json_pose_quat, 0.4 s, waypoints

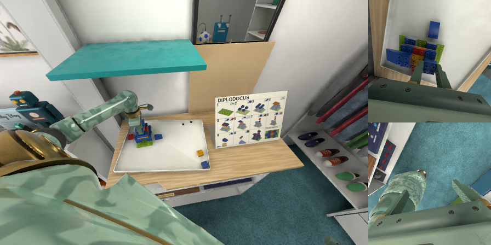R 247 -329 -4, 0 0 -100, 0 -100 0, 110. L 364 478 112, 1 -1 -100, -72 -69 0, 30. Base. Head 31 47. Camera 111 41 646, 58 35 -73, 51 -86 0
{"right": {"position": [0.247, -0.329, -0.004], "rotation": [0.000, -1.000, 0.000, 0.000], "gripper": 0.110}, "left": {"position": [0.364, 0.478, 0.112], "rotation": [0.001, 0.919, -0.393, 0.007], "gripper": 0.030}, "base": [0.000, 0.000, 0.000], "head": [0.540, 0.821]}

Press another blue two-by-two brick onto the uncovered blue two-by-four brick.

{"right": {"position": [0.246, -0.329, -0.004]}, "left": {"position": [0.364, 0.478, 0.107], "rotation": [0.000, 0.920, -0.393, 0.006], "gripper": 0.000}, "head": [0.538, 0.821]}
